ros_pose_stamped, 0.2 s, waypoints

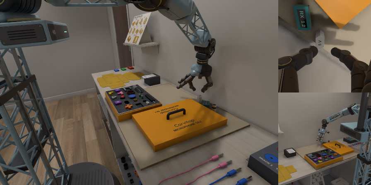R 886 69 854, 6 20 -98, -79 61 8, 30, tips 0 -28 176, 30 120 161, 0 25 178, -30 124 157. Base. Camera 353 -745 1242, 17 91 -39, 97 -22 -9
pose: {position: {x: 0.8860, y: 0.0694, z: 0.8539}, orientation: {x: -0.433, y: 0.895, z: 0.078, w: 0.071}}
gripper: {position: 0.0303}
thumb: {thumb_x: 0.0000, thumb_y: -0.0283, thumb_z: 0.1755}
index: {index_x: 0.0303, index_y: 0.1205, index_z: 0.1607}
middle: {middle_x: 0.0000, middle_y: 0.0253, middle_z: 0.1776}
ring: {ring_x: -0.0303, ring_y: 0.1245, ring_z: 0.1573}
base: {forward: 0.0000, left: 0.0000, turn_left: 0.000}

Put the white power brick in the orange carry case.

pose: {position: {x: 0.8961, y: 0.0683, z: 0.8373}, orientation: {x: -0.427, y: 0.897, z: 0.077, w: 0.079}}
gripper: {position: 0.0332}
thumb: {thumb_x: 0.0000, thumb_y: -0.0290, thumb_z: 0.1758}
index: {index_x: 0.0303, index_y: 0.1244, index_z: 0.1569}
middle: {middle_x: 0.0000, middle_y: 0.0275, middle_z: 0.1777}
ring: {ring_x: -0.0303, ring_y: 0.1249, ring_z: 0.1568}
base: {forward: 0.0001, left: 0.0000, turn_left: 0.000}
